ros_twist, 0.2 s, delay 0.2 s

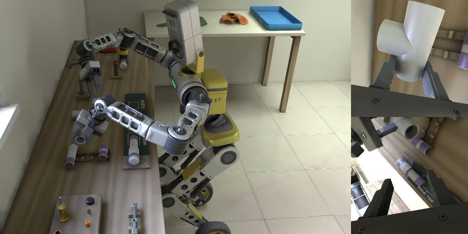R 470 87 223, -15 72 -68, 44 -57 -69, 55. L 535 271 123, 49 -26 -83, -83 15 -54, 40. Base. Camera 427 1507 953, -18 -83 -52, -98 20 2

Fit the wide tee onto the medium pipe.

right_twist: {linear: {x: 0.000, y: 0.000, z: 0.000}, angular: {x: 0.00, y: 0.00, z: 0.00}}
right_gripper: {position: 0.055}
left_twist: {linear: {x: -0.048, y: -0.111, z: 0.049}, angular: {x: -0.05, y: -0.36, z: -0.57}}
left_gripper: {position: 0.030}
cmd_vel: {linear: {x: 0.000, y: 0.000}, angular: {z: 0.00}}
